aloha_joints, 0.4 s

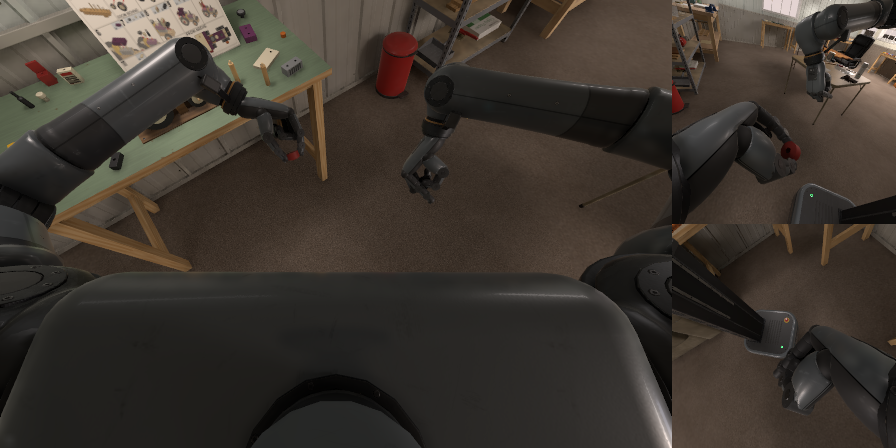R joints 58 69 -70 116 107 -91 -8, 365 -219 969, -64 -49 -59, 0 77 -64, 0, tips 23 44 80, 24 48 124, 6 44 75, -13 40 66. L joints 36 62 -38 109 117 -68 0, 453 100 1016, -63 -35 -69, -57 82 10, 10, tips 16 -26 123, 25 -62 125, 6 -45 64, -14 -43 57. Torso joints 727. Base. Head 0 69. Camera 106 0 1455, 36 0 -93, 0 -100 0
[0.628, 1.080, -0.666, 1.896, 2.034, -1.192, 0.004, 0.11, 0.016, -0.026, 0.123, 0.025, -0.062, 0.125, 0.006, -0.045, 0.064, -0.014, -0.043, 0.057, 1.016, 1.205, -1.226, 2.019, 1.875, -1.583, -0.140, 0.00, 0.023, 0.044, 0.080, 0.024, 0.048, 0.124, 0.006, 0.044, 0.075, -0.013, 0.040, 0.066, 0.727, 0.000, 0.000, 0.000, 0.002, 1.199]

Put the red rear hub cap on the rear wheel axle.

[0.620, 1.070, -0.675, 1.885, 2.023, -1.187, -0.010, 0.00, 0.021, -0.046, 0.118, 0.023, -0.045, 0.118, 0.006, -0.045, 0.064, -0.013, -0.043, 0.057, 1.004, 1.196, -1.234, 2.011, 1.859, -1.574, -0.144, 0.00, 0.024, 0.044, 0.080, 0.024, 0.047, 0.124, 0.006, 0.043, 0.075, -0.013, 0.040, 0.067, 0.769, 0.000, 0.000, 0.000, 0.002, 1.196]
